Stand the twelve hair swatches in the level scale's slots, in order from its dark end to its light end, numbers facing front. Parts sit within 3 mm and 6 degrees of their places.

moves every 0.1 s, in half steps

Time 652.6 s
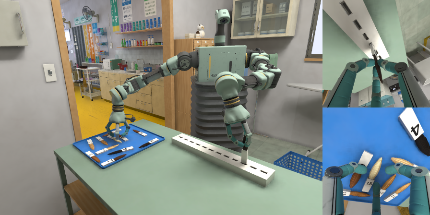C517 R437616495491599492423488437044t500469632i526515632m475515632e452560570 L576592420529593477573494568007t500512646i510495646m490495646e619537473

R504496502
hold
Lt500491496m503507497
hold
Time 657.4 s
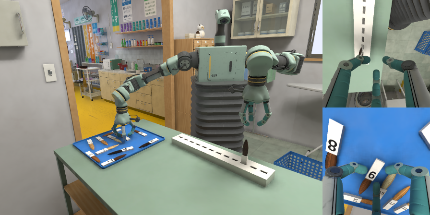C517 R445620501500600500423500436044t500470633i526515632m475515632e452558572 L586573430505599509520490598034t500525647i522488647m479488646e638523468

R502498504500498500500
R500500504498496500500
R500502504
R502504502
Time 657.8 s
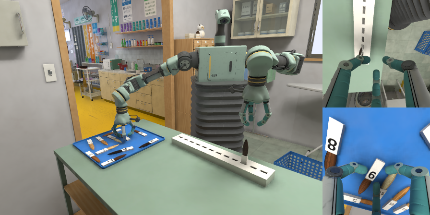C517 R445620501500600500424500435044t500470633i526515632m475515632e452559572 L586574430505599509520490598034t500525647i522488647m479488646e638523468

R504502504500498500500
R506500505
R506500505498500498500
R504504506
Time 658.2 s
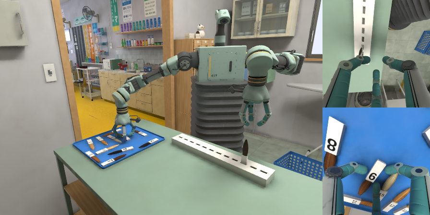C517 R445621502500600499425500434044t500470633i526515632m475515632e452560573 L586574430505599509520490598034t500525647i522488647m479488646e638523468

R502506504498500498500
R502504504498500498500
hold
hold
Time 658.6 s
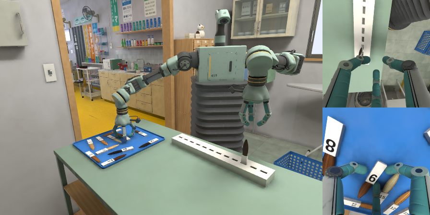C517 R446622502501600498425500434043t500470633i526515632m475515632e453561573 L586573430505599509520490598034t500525647i522488647m479488646e638523468

Rt500502500m500500501
R502500502t500506500i496497500m503498501
L502496502
Rt500505500m504497500 L502494504
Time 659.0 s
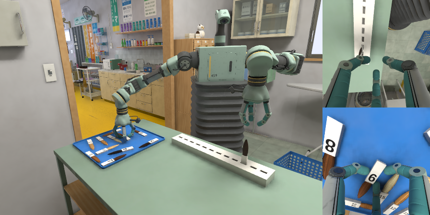C517 R445622502501600498425500434035t500475632i522513632m477514632e453561573 L586573430505599509520490597034t500525647i522488647m479488646e638523468

Rt500503500i496498500m504498500 L502494504500500502500
Ri496498500 L504494504500496504500
Rt500497500i500500501m503498501 L506494503503494508500
Ri501500500m503498501 L506496505503492510500
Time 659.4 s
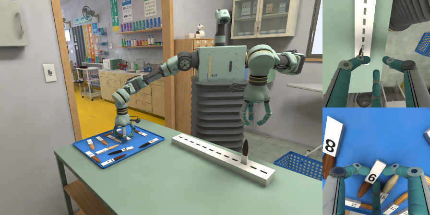C517 R446622502502600498425500434032t500475632i520512633m480512632e453561573 L586573430503599510518490598034t500525647i522488647m479488646e639523468

Rm503497501 L507498507505492512500
Rm504497500 L509500509505490514500
L509500509507488515500
R502496504m504498500 L511502509508486517500
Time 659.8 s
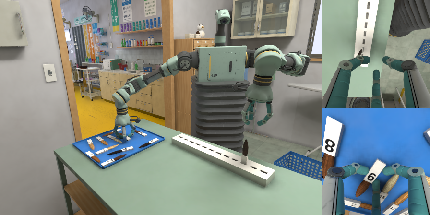C517 R445622502501600498425500434030t500474632i521512632m484509632e453561573 L587573431494599513513488598034t500525647i522488647m479488646e644524468

R504488502500498500500t500503500i498499499m501500500 L511502509508484519500
R514470499498490500500t500505499i495497498m503498498 L511504509510484521500
R525452492494476501500t500507497i493496496m505496496 L511504511512482521500
R550442480490452501500e495490492 L511506513514482523500
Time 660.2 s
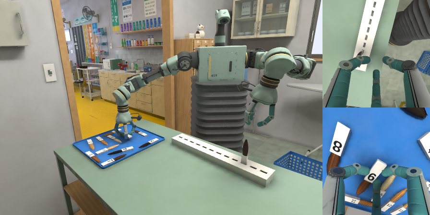C517 R448618501502600496430499428025t500476632i517511631m486510631e452559573 L588574433481596518505483598034t500525647i522488647m479488646e651528469

R573444468484428503500t500506498i495496498m505495497 L511506513514480525500
R593450458480410506500t500506498i497496499 L513508513516478527500e539546509
R603458455479402508500 L513510513516478527500
R604462453477398512500t500507497m501494498e511530465 L511510513518478527500
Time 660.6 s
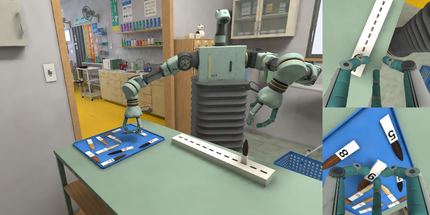C517 R463610493503599486476487404022t500476633i516511631m489509631e453560571 L589576435463590523496474596034t500525647i522488647m479488646e659535470

R606466453477398514500e517538458 L509510513518480527500
R606470453475398516500e522546452 L509510513520480526500
R606472451476398520500e525548446 L507510513520480526500
R606474451474398522500e529550441 L509512513522480524500
